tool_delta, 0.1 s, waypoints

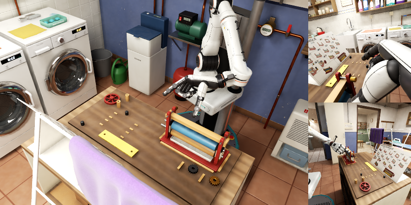R 133 721 868, -59 64 -50, -77 -26 58, 100, tips 22 -16 175, 22 148 176, 8 62 105, -14 57 94, -30 56 84. Base. Camera 909, 2 64 77, 100 -2 0

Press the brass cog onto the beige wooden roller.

R500500500500500500501t500500500i500500500m499500500r500500500l500500499 B500501500
